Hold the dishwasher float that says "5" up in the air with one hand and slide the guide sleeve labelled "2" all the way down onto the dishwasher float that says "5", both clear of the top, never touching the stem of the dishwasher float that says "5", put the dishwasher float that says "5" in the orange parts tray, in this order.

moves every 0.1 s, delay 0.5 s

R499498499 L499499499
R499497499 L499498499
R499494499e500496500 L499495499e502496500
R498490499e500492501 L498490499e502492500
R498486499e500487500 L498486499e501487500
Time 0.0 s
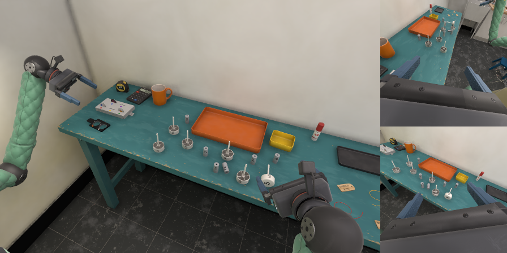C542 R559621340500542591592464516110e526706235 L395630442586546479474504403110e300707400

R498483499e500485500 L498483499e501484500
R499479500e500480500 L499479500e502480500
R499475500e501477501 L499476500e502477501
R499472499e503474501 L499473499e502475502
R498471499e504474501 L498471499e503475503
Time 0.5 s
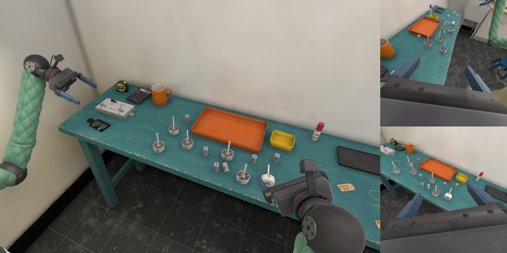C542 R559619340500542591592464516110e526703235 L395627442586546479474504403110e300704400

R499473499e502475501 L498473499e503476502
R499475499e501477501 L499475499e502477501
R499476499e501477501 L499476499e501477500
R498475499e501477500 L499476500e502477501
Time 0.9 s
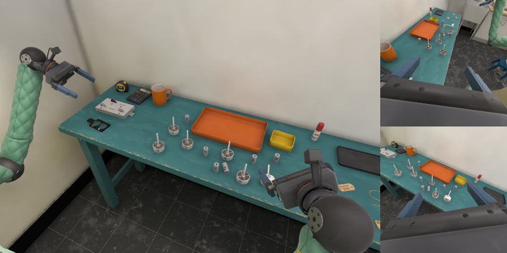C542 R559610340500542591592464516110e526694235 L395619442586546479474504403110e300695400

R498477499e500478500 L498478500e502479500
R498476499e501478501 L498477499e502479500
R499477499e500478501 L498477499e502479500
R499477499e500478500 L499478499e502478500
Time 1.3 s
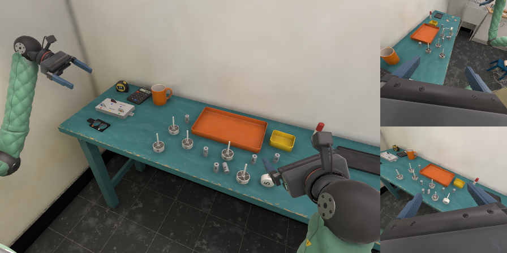C542 R559600340500542591592464516110e527684235 L395608442586546479474504403110e300685401

R499476499e500478500 L499477499e502478500
R498476499e500478501 L499477499e502478500
R498476499e501477501 L498476499e502477501
R498476500e501477501 L498476499e502477501
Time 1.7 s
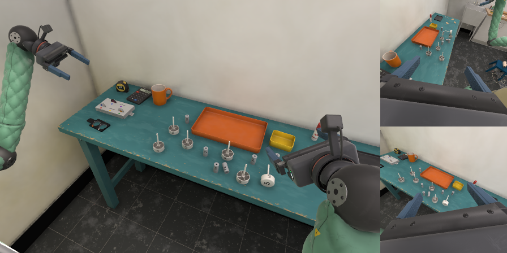C542 R559591340500542591592464516110e527675235 L395600442586546479474504403110e300677401

R498477500e501478500 L498477499e502478500
R498478499e500479500 L499478499e502479500
R499477499e500479500 L499478499e502479500
R499476499e501477501 L498477499e502478501
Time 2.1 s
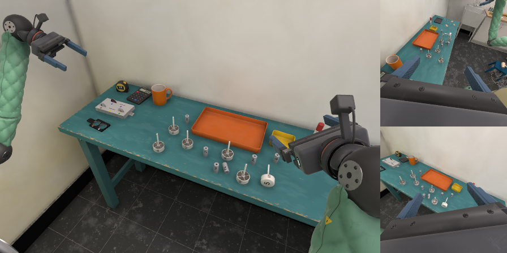C542 R559582340500542591592464516110e527666235 L395591442586546479474504403110e300668401

R498476499e501478501 L498477500e502478500
R498476499e501478501 L498476500e502477501
R498476499e501477501 L499476499e502477501
R499476499e501477501 L499477499e502478501
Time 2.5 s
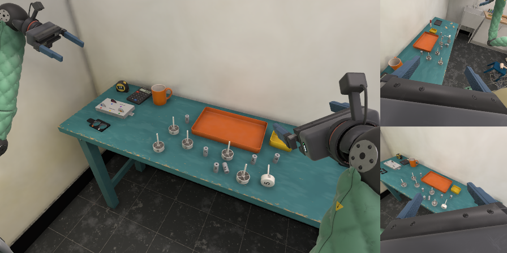C542 R559573340500542591592464516110e527657235 L395582442586546479474504403110e300659401

R499476499e501477501 L498477499e503478500
R498477499e500478500 L498478499e502479500
R498477499e500478500 L498477499e502478500
R498475499e501477501 L498475499e502477501
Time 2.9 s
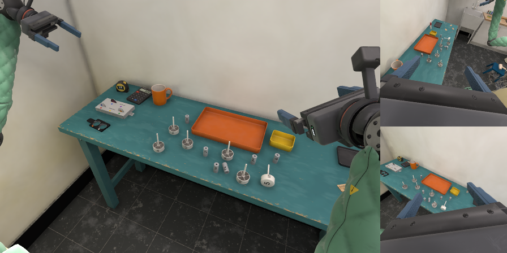C542 R559564340500542591592464516110e527648235 L395573442586546479474504403110e300650401

R498476499e501477501 L498476499e503477500
R498477499e501477501 L499477499e503478500
R499476499e501477501 L499477499e502478500
R499477499e500478501 L498478499e502478500
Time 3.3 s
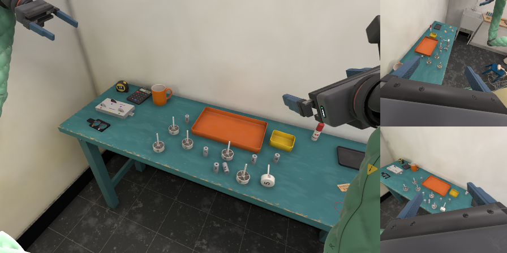C542 R559555340500542591592464516110e527639235 L395564442586546479474504403110e300641401

R498481499e498481500 L498482499e501481498
R498485499e497484500 L498485499e502484498
R498490499e499490500 L498490499e502490499
R498493499e501493501 L498493499e503494501
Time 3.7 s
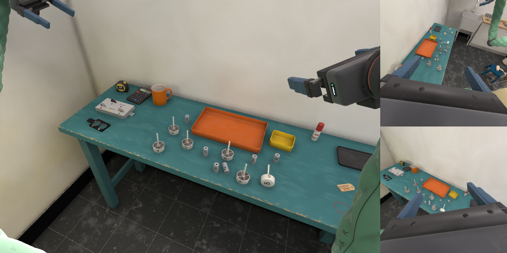C542 R559546340500542591592464516110e527630235 L395555442586546479474504403110e300632401

hold
hold
hold
hold
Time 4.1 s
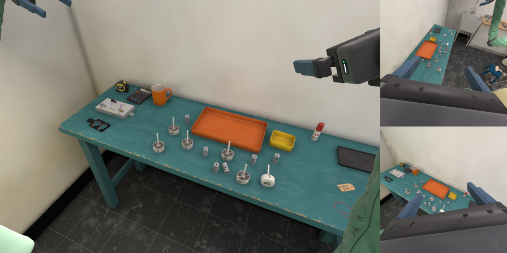C542 R559540340500542591592464516110e525624235 L395548442586546479474504403110e299625400

R495512507497500500500 L510506496501499498500
R492528516494501501500 L523516493501498497500
R490542523490501502500 L535524490502498496500
R490546526487502502500 L540527489503497495500
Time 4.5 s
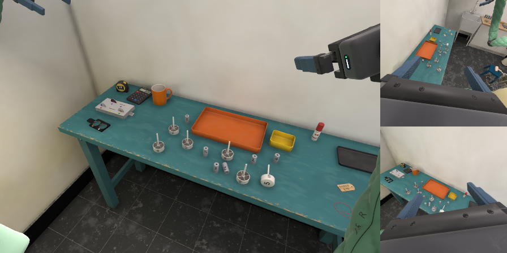C542 R559539340500542591592465516110e525623235 L395547442586546479474504403110e299625400

R489550527485502502500 L543529488503497494500
R488550526485502502494 L542530488502497494494e526526472
R488551526484502503500 L542529488503496494500e527524471
R488551526484503503482e511487502 L543530487503496494482e526523470
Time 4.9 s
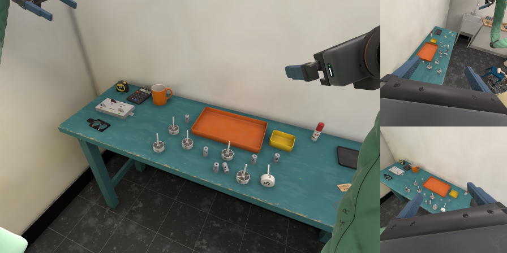C542 R557549345500549587593467518110e524625233 L403553440588543481476506403110e303630396

R488550525485503502500e513486506 L542529487503496494500e524520471
R488550525485503502488e515486509 L542530488503496494487e525520471
R489549525484503502500e517483512 L542529488503496494500e525518471
R489548525485503501488e517484517 L542528489503496495488e525515471
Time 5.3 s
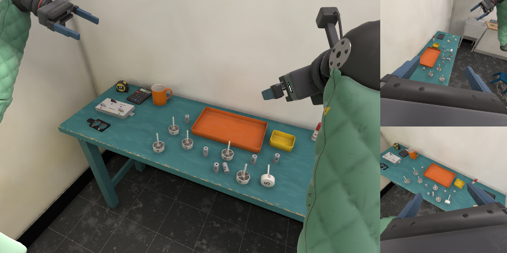C542 R553571357500567574594475522104e526621229 L422566436592537487481512402104e313640384

R489550525485503501500e516486522 L542529488503496495500
R488550524485503501487e514490528 L543529487503496494488
R489549524484503502500e511495534 L542529488502496494500
R489549523485503501488e507501538 L541528489503496494487
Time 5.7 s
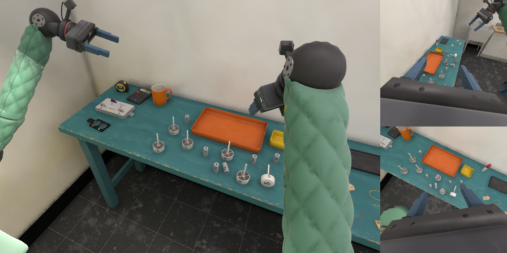C542 R549592368501582558596483523079e531616231 L440579431595530493487517402079e322649372

R489548523485503501500e502507541 L541529489503496495500
R488550523485503501490e498512545 L542530487503496495490
R489549523485504501500e494514547 L542528487503496495500
R489550522485504500500e492514547 L542530488503496495500
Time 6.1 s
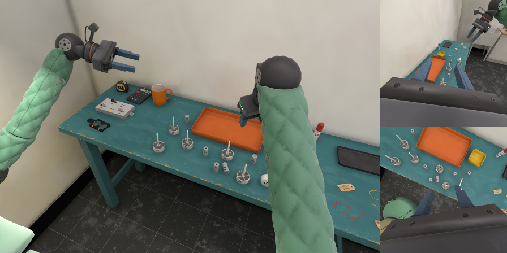C542 R545614378502593538597489522054e536611241 L459591427597523499494522403055e331655359

R489549522485503500500e498503545 L542528488503496494500e523501480
R491548519485503500500e500499543 L540528489502496495500e511498496
R492547516486503500500e501495540 L538527489502496495500e509497502
R492542513488503500500e496501537 L533523491503497496500e507495508
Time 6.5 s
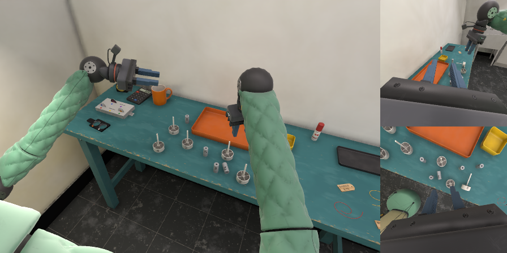C542 R541635388502599517598495519032e536615257 L476604423599516505501526403032e340658347

R495535507490502499500e493504530 L527519491502497496500e505494512
R496529502492502499500e495503523 L521514493502498497500e506494511
R497520500e500497514 L515511494501498498500e509496505
R499513498499501500500e502496508 L511507495e510496503
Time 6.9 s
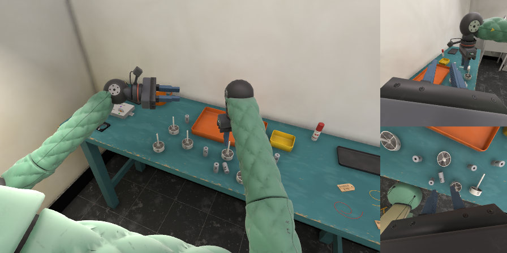C542 R537657396502600495599499515032e535615273 L494616419599508511508529405032e345659342

R499505498500500500500e501498506 L505502497e508496503
hold
hold
L498498500
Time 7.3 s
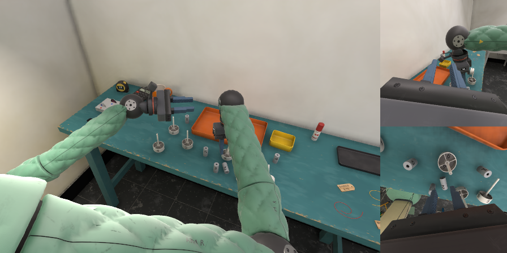C542 R536670399502599483599500512032e534615281 L504623416599504514512531406032e347658344

R499498500
hold
hold
R498497499 L498496498
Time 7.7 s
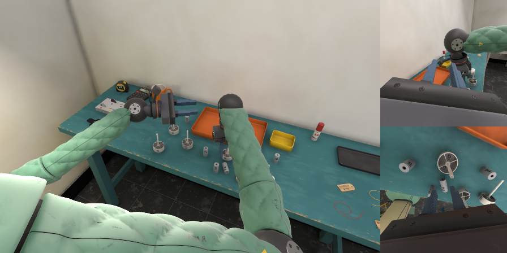C542 R536672398502598483599500512032e535614281 L506624416599504515513531406032e348658343

R498496499
hold
hold
hold
R499509498
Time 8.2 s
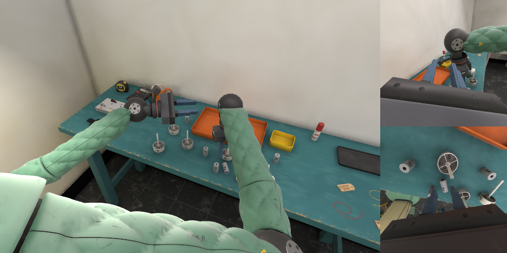C542 R536672398502599483599500512032e535614281 L506624416599504515513531406032e348658343

R499519497
R499525496
R499523497
R499520497
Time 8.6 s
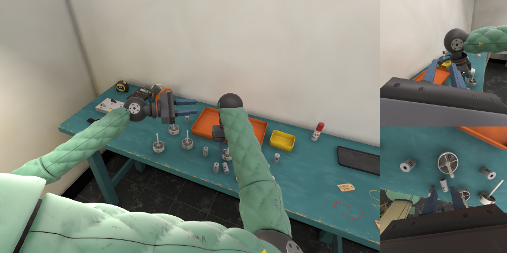C542 R536671398502599483599500512032e535614281 L506624416599504515513531406032e348658343

R499515498
R500510498
R499507498500500500477
R499502498
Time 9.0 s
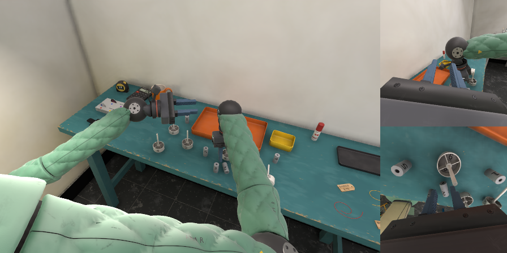C542 R536681397502598483599500512032e534616280 L506624416599504515513531406032e348658343

hold
hold
R499498500
hold
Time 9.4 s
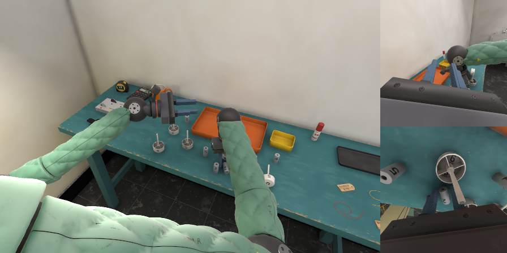C542 R536687397502598483599500512032e533618280 L506624416599504515513531406032e348658343

R499496500 L499499499
R499483501 L504505495501499499500
R499467503501503500500e502496506 L510511490501499498500e503497506
R500453505503511503500e502496505 L516515488501498497500e501495514
R500446508505521506500e501498505 L517515491502498497500e504493516
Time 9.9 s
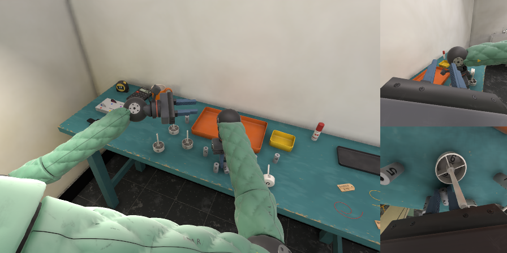C542 R536687397502598483599500512019e532618280 L506624416599504515513531406032e348658343

R505445513505528508500e499499509 L517511495501498497500e510492512
R510447517504531510500e503493514 L515507499e512491512
R518454522503532511500e506487520 L511504501501499499500
R527459527503533512500 L508502501
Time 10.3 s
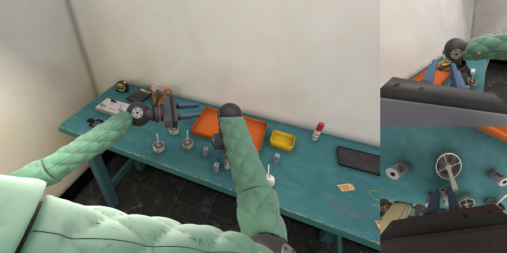C542 R536676398500599485600501506019e534616280 L510628413599501516515532407032e348657344

R532472532501532513500
R530482534500531513500
R510487529498531513500
R485489520497530514500
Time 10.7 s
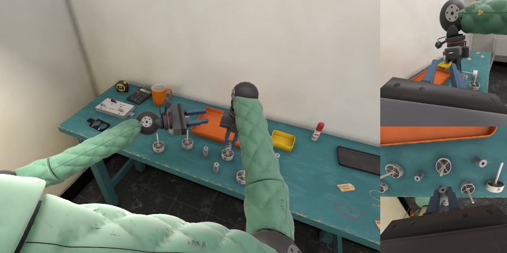C542 R541655405482598495593515465019e536612283 L517633412598498518518533407032e350655347

R465488507497528514500e481523506
R459485496496524514500e488519491
R460486491496519512500e497509485 L499497498
R468487491497514510500e499505488
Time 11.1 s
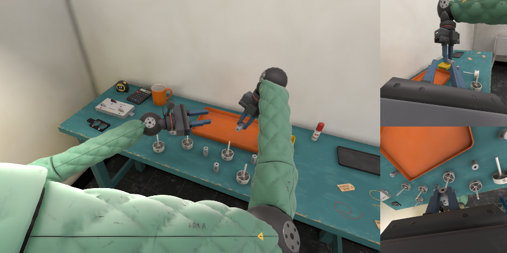C542 R552647418463593506563530428019e533612295 L518633413598498519518533407032e351655348

R477491493498509507500
R483494495
R490496498499501501500
hold
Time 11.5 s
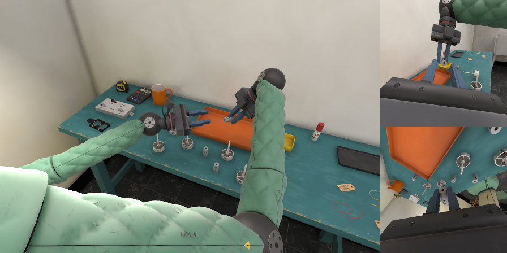C542 R537642419451585517528534410019e530619290 L518633413598498519518533408032e351655347

L498498499
hold
hold
R499498499
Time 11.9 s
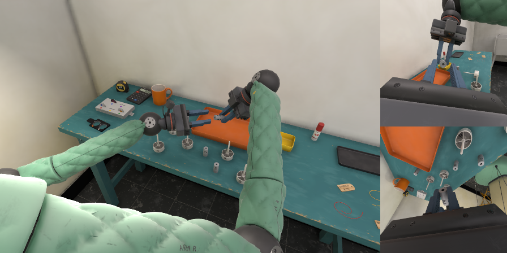C542 R530640417447583519518533407019e529621286 L518633413598498519518533408032e351655348

L503499500
L511501502
L516502504500500501500
L515503504
L511502503
L508501501
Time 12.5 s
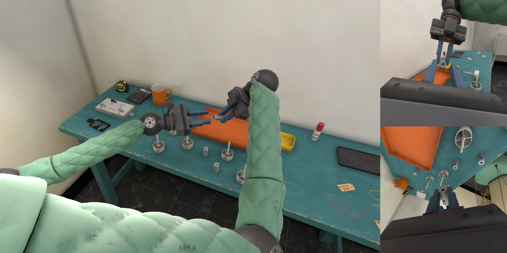C542 R530640417447583519518533407019e529621286 L518633413598498519518533408032e351655348

L504499500500500500477
hold
hold
hold
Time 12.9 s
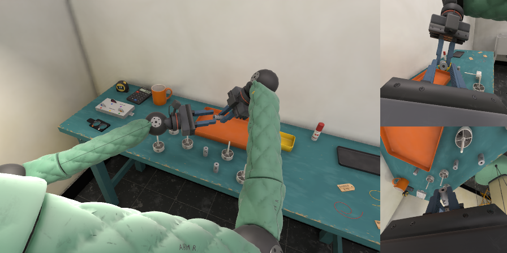C542 R530640417447583519518533407019e529621287 L524635415598499519518534408032e356651352

hold
hold
R499498499500500500514
hold
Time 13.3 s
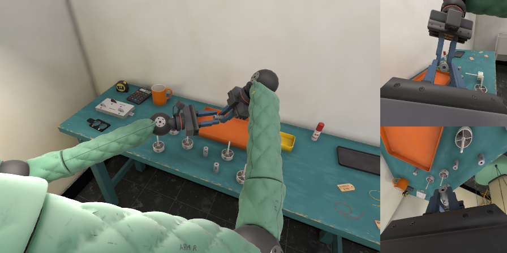C542 R530640417447583519518533407019e529621286 L526636415598499518518534408019e357650352

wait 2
R503493497
R511483494
R522480486500497498500 L495495497500501502500
R532489477498490494500e525468495 L488492496500503505500
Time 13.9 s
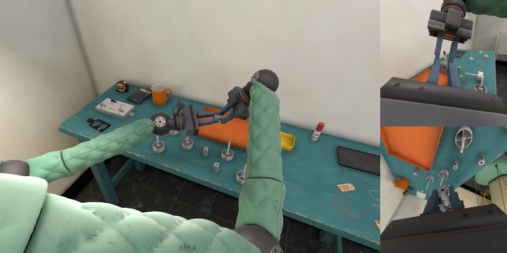C542 R530640417447582519518533407033e529621286 L526636415598499519518534408019e357650353

R538501471497483492507e529461494 L484490497500506511500
R539511469496478490500e528458496 L484491502501508516500
R534520469495476490517e520467500 L488491506501510520500
R533524470494476491500e518468503 L490492509501511520500
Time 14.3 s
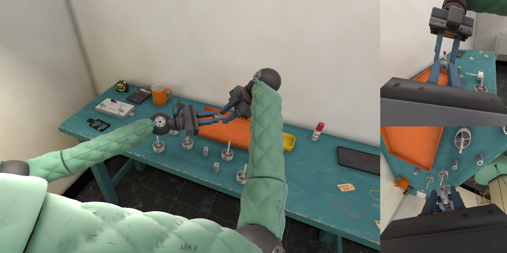C542 R533636416447583519518533407033e531618285 L526636415598499518518534408019e357651352

R531527470494476492510e512476506 L492491510501511521500
R530527471493476493500e506484509 L492492510501512520500
R528529470493475494510e504489514 L493490509501513520500
R528530471492475495500 L492491510500513520500
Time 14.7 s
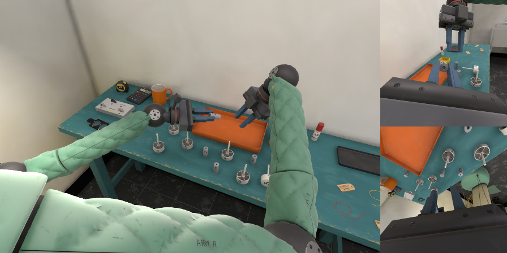C542 R549638405454589503545525414049e543602281 L521633415598516510504536407019e355649356

R525528474492477496503 L493491510500512520500
R520527477492479497500 L494491511500513520500
R515523481493483498500 L494492511500513520500
R511520484494486499500 L493491511500513520500
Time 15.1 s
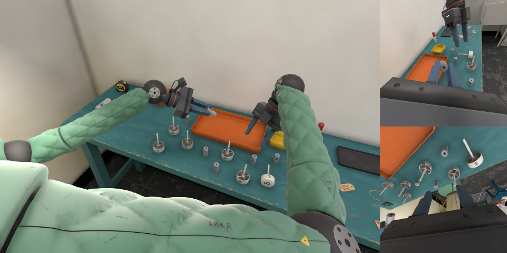C542 R562650393467592480574512434069e548593281 L518631420590544495478534409019e357637375

R507516488496491499500 L493491511500513518500
R503511492498496499500 L494492511499512516500
R500506496 L495492512499509513500
L498492515500505509500
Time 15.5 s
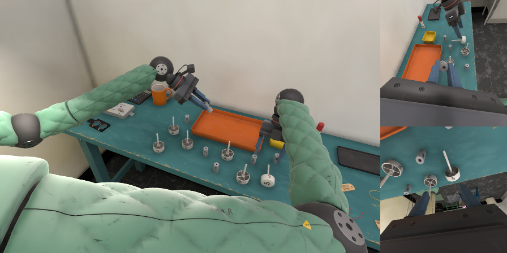C542 R572663383480590462591503459073e548592283 L516628424572566480454524415019e363621389

R498499499 L499497514500503504500
L500502508
L500505503
hold
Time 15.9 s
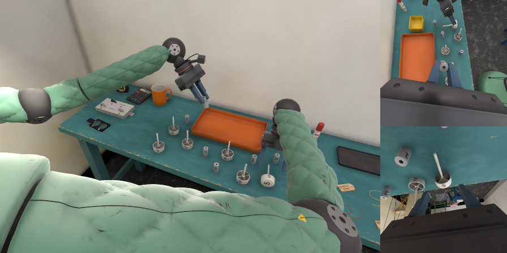C542 R576669379485588455595500469073e547592284 L514626429549581468435509424019e373605397

hold
hold
hold
hold
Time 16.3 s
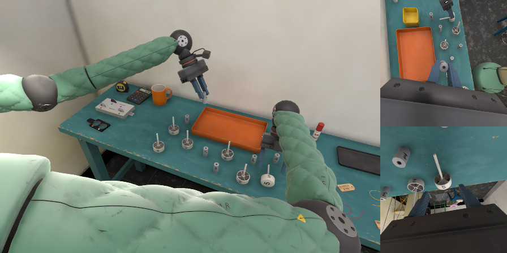C542 R575670379486588455595500469073e547593284 L514626434543584466432505427019e377600398

R498498499
L498498499
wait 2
R498511496
R497524492501499500500
R496529491
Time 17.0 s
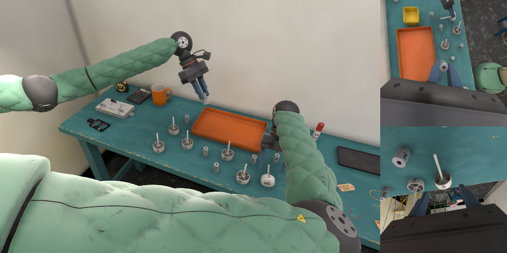C542 R575670379486588455595500469073e547593284 L514626434543584466432506427019e377600398

R497523493 L499498499
R496518494
R497511496500500500465
R498504498
hold
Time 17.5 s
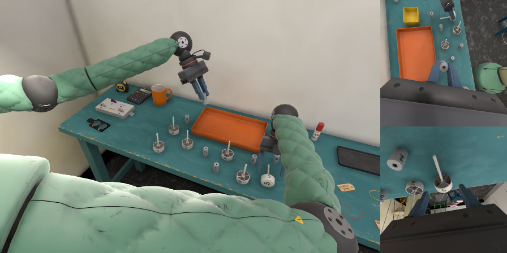C542 R575677377486588455595500470073e546595283 L514626434543584466432506427019e377600398

R499498499
hold
hold
R499495500
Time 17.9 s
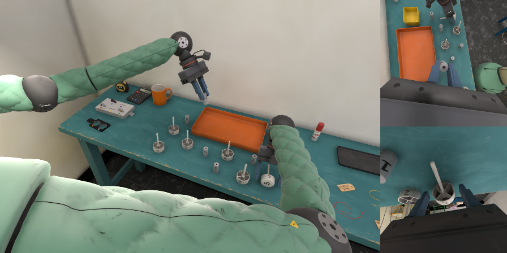C542 R574684375486588455595501470073e545597283 L514626434543584466432506427019e377600398

R499483504504498503500
R499468509508495506500
R499457515514490510500
R496452519519487514500
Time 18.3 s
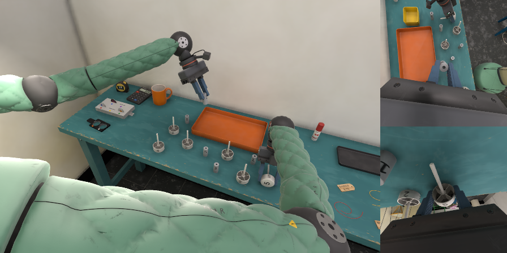C542 R574684375486588455595500470049e545597283 L514626434543584466432506427019e377600398

R490452524522486515500e503495498
R484455528523485514500
R476464533524485512500
R470472536524485511500
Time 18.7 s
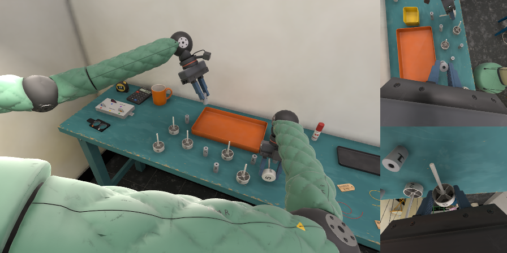C542 R574674379482591464597511478049e548593280 L514626434543584466432506427019e377600398

R463482538525485509500
R459488539526485508500
R458496537526486506500
R456501537527486505500e484529508
